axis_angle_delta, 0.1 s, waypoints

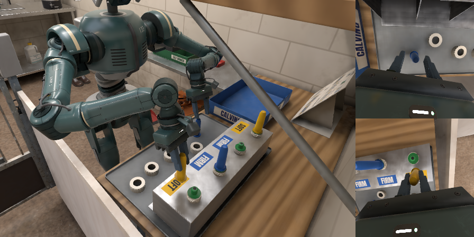R 577 -200 224, 31 2 -95, 5 -100 -1, 22. L 393 157 127, 33 -7 -94, -21 -98 -1, 50. Base. Camera 844 -551 690, -52 62 -58, 75 67 5

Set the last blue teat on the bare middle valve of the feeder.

right position: -0.1 0.0 0.0; rotation: -0.30 -0.80 0.52 0.2; gripper: 2.1
left position: -1.6 -0.5 -0.7; rotation: 0.00 0.45 -0.89 1.1
base: 0.0 -0.1 0.0
